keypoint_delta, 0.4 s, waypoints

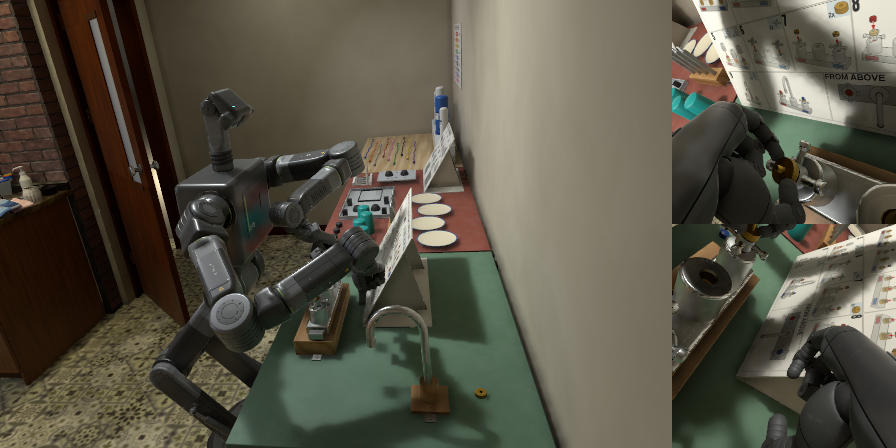R 6 622 1046, 0 100 0, 17 0 99, 23, tips 16 21 107, 16 73 108, 6 44 74, -10 40 66, -21 39 60. L -92 614 1233, 0 100 0, -76 0 -65, 10, tips 18 -30 106, 18 -64 108, 7 -45 63, -10 -43 56, -22 -42 51. Base. Camera 747, -4 36 93, 99 11 0

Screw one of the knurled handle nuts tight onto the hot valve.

R500500500500500495502500504t500499500i500500500m500500500r500500500l500500500 L503501500502500523496500477t499492497i502512494m500500500r500500500l500500500 B500500500
